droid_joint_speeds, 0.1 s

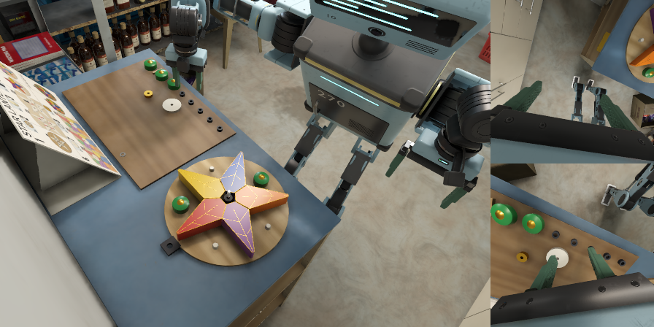R joints 130 97 -85 131 -82 100 8, 330 -439 90, 0 1 -100, -44 90 1, 58. L joints 157 57 -89 122 -58 104 -111, 376 251 238, 0 0 -100, 0 -100 0, 110. Torso joints 326. Base. Camera 934 151 784, -53 -30 -79, -59 80 9

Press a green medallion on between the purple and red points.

[0.14, 0.52, -0.12, -0.51, -0.14, 0.08, -1.52, 0.47, -0.02, 0.01, -0.01, 0.01, -0.01, -0.01, 0.00, 0.00, 0.007, 0.000, 0.000, 0.00]
